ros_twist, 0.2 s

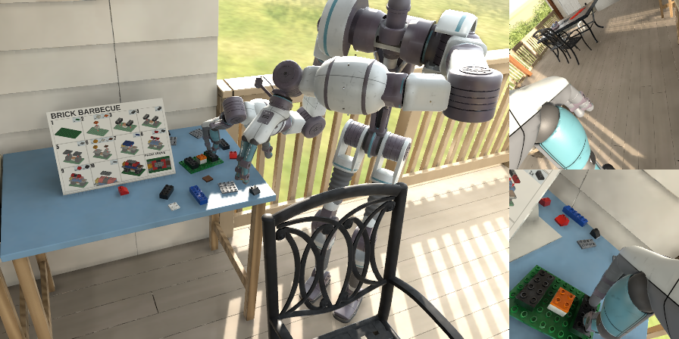R 309 -559 837, 0 -1 -100, -34 -94 1, 2, tips 22 41 153, 24 74 154, 9 54 93. L 682 -127 1126, 0 0 -100, -100 0 0, 119, tips 21 13 152, 30 -130 154, 6 -130 154. Base. Camera 1585 393 1803, -72 -42 -56, -54 84 7

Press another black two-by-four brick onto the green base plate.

right_twist: {linear: {x: 0.000, y: 0.000, z: -0.026}, angular: {x: 0.00, y: 0.00, z: 0.00}}
right_gripper: {position: 0.000}
right_thumb: {thumb_x: 0.001, thumb_y: 0.016, thumb_z: -0.006}
right_index: {index_x: 0.002, index_y: -0.011, index_z: -0.004}
right_middle: {middle_x: 0.000, middle_y: 0.003, middle_z: -0.008}
left_twist: {linear: {x: 0.000, y: 0.000, z: 0.000}, angular: {x: 0.00, y: 0.00, z: 0.00}}
left_gripper: {position: 0.119}
left_thumb: {thumb_x: 0.000, thumb_y: 0.000, thumb_z: 0.000}
left_index: {index_x: 0.000, index_y: 0.000, index_z: 0.000}
left_middle: {middle_x: 0.000, middle_y: 0.000, middle_z: 0.000}
cmd_vel: {linear: {x: 0.000, y: 0.000}, angular: {z: 0.00}}
